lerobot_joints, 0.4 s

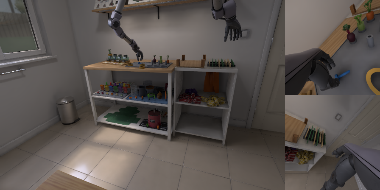R joints -42 68 107 27 -23 42, 354 -517 1131, 0 0 -100, 100 0 0, 96, tips 15 -12 123, 26 105 124, 5 106 125, -16 106 122, -40 102 103. L joints -31 17 82 -9 -17 32, 241 415 920, -1 5 -100, -98 -21 0, 35, tips 15 -22 124, 23 -72 125, 5 -72 126, -11 -40 66, -27 -38 59. Torso joints 784. Base. Camera -876 -1040 1206, 57 73 -37, 78 -63 -6
{"right_j1.pos": -42.2, "right_j2.pos": 67.6, "right_j3.pos": 106.6, "right_j4.pos": 26.7, "right_j5.pos": -22.9, "right_j6.pos": 42.4, "right_grip.pos": 100, "right_thumb_x.pos": 15.0, "right_thumb_y.pos": -12.1, "right_thumb_z.pos": 123.1, "right_index_x.pos": 25.9, "right_index_y.pos": 105.4, "right_index_z.pos": 124.4, "right_middle_x.pos": 5.0, "right_middle_y.pos": 106.3, "right_middle_z.pos": 125.3, "right_ring_x.pos": -16.1, "right_ring_y.pos": 106.2, "right_ring_z.pos": 121.7, "right_little_x.pos": -39.7, "right_little_y.pos": 102.0, "right_little_z.pos": 103.2, "left_j1.pos": -30.5, "left_j2.pos": 16.5, "left_j3.pos": 82.1, "left_j4.pos": -8.8, "left_j5.pos": -17.4, "left_j6.pos": 31.8, "left_grip.pos": 37, "left_thumb_x.pos": 14.5, "left_thumb_y.pos": -22.0, "left_thumb_z.pos": 124.3, "left_index_x.pos": 22.7, "left_index_y.pos": -72.0, "left_index_z.pos": 125.0, "left_middle_x.pos": 5.0, "left_middle_y.pos": -72.3, "left_middle_z.pos": 125.6, "left_ring_x.pos": -11.3, "left_ring_y.pos": -40.1, "left_ring_z.pos": 65.6, "left_little_x.pos": -27.1, "left_little_y.pos": -37.6, "left_little_z.pos": 59.4, "t1.pos": 783.5, "forward.pos": 0.0, "left.pos": 0.0, "turn_left.pos": 0.0}

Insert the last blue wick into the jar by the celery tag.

{"right_j1.pos": -42.1, "right_j2.pos": 67.5, "right_j3.pos": 106.7, "right_j4.pos": 26.6, "right_j5.pos": -23.0, "right_j6.pos": 42.4, "right_grip.pos": 100, "right_thumb_x.pos": 15.0, "right_thumb_y.pos": -12.0, "right_thumb_z.pos": 123.1, "right_index_x.pos": 25.9, "right_index_y.pos": 105.4, "right_index_z.pos": 124.4, "right_middle_x.pos": 5.0, "right_middle_y.pos": 106.3, "right_middle_z.pos": 125.3, "right_ring_x.pos": -16.1, "right_ring_y.pos": 106.2, "right_ring_z.pos": 121.8, "right_little_x.pos": -39.7, "right_little_y.pos": 102.0, "right_little_z.pos": 103.2, "left_j1.pos": -31.6, "left_j2.pos": 26.3, "left_j3.pos": 85.4, "left_j4.pos": 45.9, "left_j5.pos": -16.4, "left_j6.pos": -1.3, "left_grip.pos": 37, "left_thumb_x.pos": 14.6, "left_thumb_y.pos": -21.7, "left_thumb_z.pos": 124.3, "left_index_x.pos": 22.3, "left_index_y.pos": -72.1, "left_index_z.pos": 124.9, "left_middle_x.pos": 5.0, "left_middle_y.pos": -71.9, "left_middle_z.pos": 125.6, "left_ring_x.pos": -11.3, "left_ring_y.pos": -40.1, "left_ring_z.pos": 65.7, "left_little_x.pos": -27.1, "left_little_y.pos": -37.6, "left_little_z.pos": 59.5, "t1.pos": 783.5, "forward.pos": 0.0, "left.pos": 0.0, "turn_left.pos": 0.0}
